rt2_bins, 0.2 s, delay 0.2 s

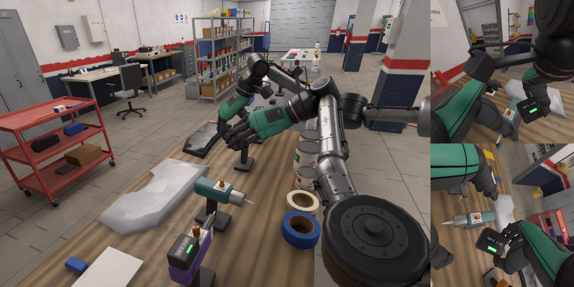R 592 -204 1208, -10 -31 -94, 82 51 -26, 41, tips 15 22 124, 21 85 126, 4 72 124, -12 72 122, -28 75 109. L 535 -123 1244, 47 -32 -82, -74 -65 -17, 96, tips 15 12 123, 21 -106 124, 4 -106 125, -13 -107 122, -28 -104 102. Camera 393 415 1526, 36 -80 -48, -92 -39 -4

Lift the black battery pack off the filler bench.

0 128 129 129 129 124 117 186 128 128 128 128 128 128 128 128 128 128 128 128 128 128 128 131 127 124 122 123 116 36 128 121 129 128 135 129 128 136 128 128 136 128 128 134 131
